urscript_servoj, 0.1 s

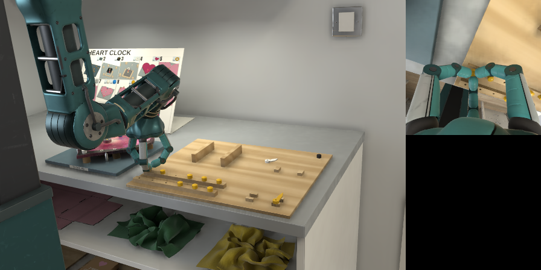R joints -2 -4 107 41 -99 99, 351 80 884, 0 0 -100, 0 -100 0, 8, tips 0 -13 135, 11 6 135, -10 6 135. Torso joints 800. Base. Camera -411 -641 1314, 77 55 -32, 56 -82 -7
servoj([-0.0334, -0.0775, 1.8701, 0.7093, -1.7204, 1.7362])
rq_move(241)
set_thumb([0.000, -0.013, 0.135])
set_index([0.011, 0.006, 0.135])
set_middle([-0.010, 0.006, 0.135])
set_torso([0.800])
set_base([0.000, 0.000, 0.0000])

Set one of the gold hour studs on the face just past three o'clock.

servoj([-0.0938, -0.0495, 1.9164, 0.7129, -1.7555, 1.8096])
rq_move(245)
set_thumb([0.000, -0.012, 0.135])
set_index([0.010, 0.006, 0.135])
set_middle([-0.009, 0.005, 0.134])
set_base([0.000, 0.000, 0.0001])
